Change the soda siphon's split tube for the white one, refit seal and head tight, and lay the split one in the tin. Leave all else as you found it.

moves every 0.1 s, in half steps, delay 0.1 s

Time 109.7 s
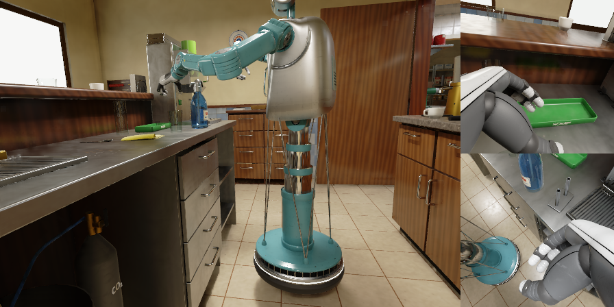C510 R522449702564568466424558472024t515527624i521566625m504567625e577425722 L420481587504570571600500495049t515490624i521427626m504424625e491460498

L403572516468512499500t500489500i500505500m500505500
L414578521474510498500t500489500m500505500
L423578521478508500500t500497500m500501500
L443570515482506502500t500494499i500507498m500505499
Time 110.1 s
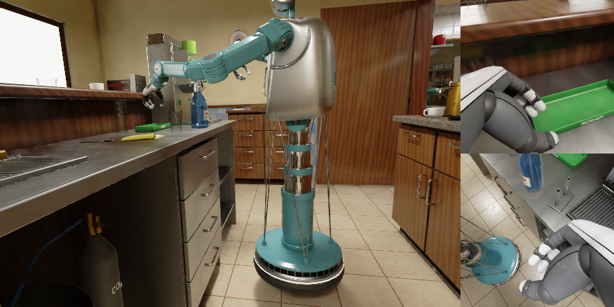C510 R522449703564568466424558472024t515527624i521566625m504567625e577425722 L403494589510581557599497488032t515479625i521432626m504431626e482461513

L463558511486504501500t500498500i500501500m500501500
L483542508t500497500i500501500m500501500e493496541
L494526504t501490498i500504499m500503499
L500512502t500499500i500499500m501500500
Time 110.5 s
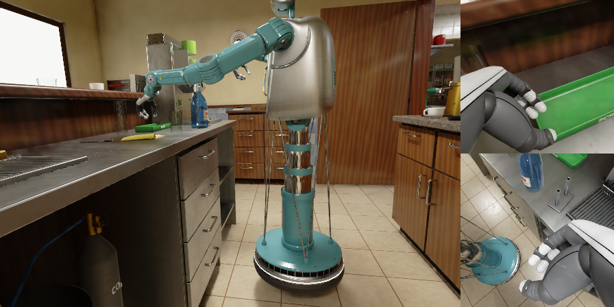C510 R522449703564568466424558472024t515527624i521566625m504567625e577424722 L396505591511585551599496485027t515476624i521435625m504433625e478460527

Lt499500500i500497500m500499500
L500502502t499503501
hold
hold
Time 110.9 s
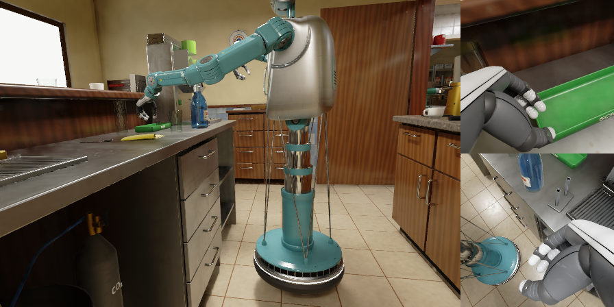C510 R522450703564568465424558472024t515527624i521566625m504567625e577424722 L396506591511586551599496486026t515474624i521433625m504433625e478461528

L500506502
L503512506
L503522510500502500500
L503530512
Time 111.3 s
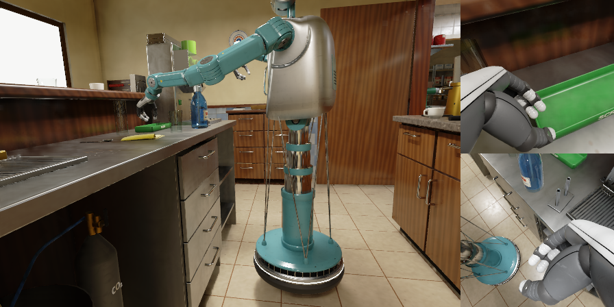C510 R522449703564568466424558472024t515527624i521566625m504567625e577424722 L396509592511586551599496485026t515474624i521433625m504433625e478461529

L505534514
L505536514
L503534514
L503530510
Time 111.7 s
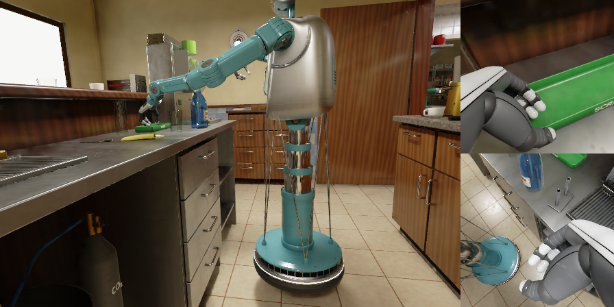C510 R522449703564568466424558472024t515527624i521566625m504567625e577424722 L397516595511586551599496485026t515474624i521433625m504433625e479464533

L503522510
L503518508498500500500
L500514504
L500510502
